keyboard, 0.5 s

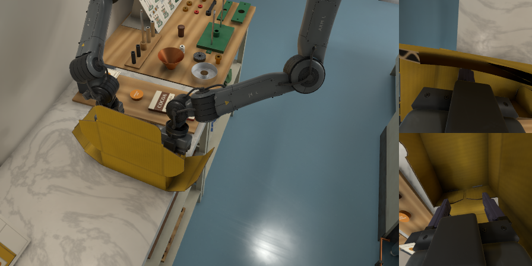R -238 992 842, 0 100 0, -40 0 -92, 77. L -44 992 718, -15 93 -33, -92 0 40, 0. Base. Camera 1078, 4 75 66, 100 -5 0

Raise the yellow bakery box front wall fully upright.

L> r25 w1 z40
